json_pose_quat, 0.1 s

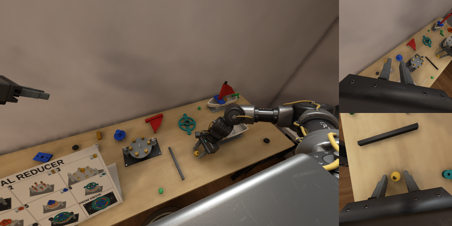R 371 -284 29, 0 43 -90, 100 0 0, 44. L 598 252 415, 41 -49 -77, -77 -64 0, 23. Base. Camera 124 -28 711, 62 -23 -75, -35 -94 0
{"right": {"position": [0.371, -0.284, 0.029], "rotation": [0.154, -0.690, -0.690, -0.155], "gripper": 0.044}, "left": {"position": [0.598, 0.252, 0.415], "rotation": [0.145, 0.852, -0.398, 0.310], "gripper": 0.023}, "base": [0.000, 0.000, 0.000]}

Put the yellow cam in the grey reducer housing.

{"right": {"position": [0.371, -0.282, 0.020], "rotation": [0.153, -0.690, -0.690, -0.156]}}
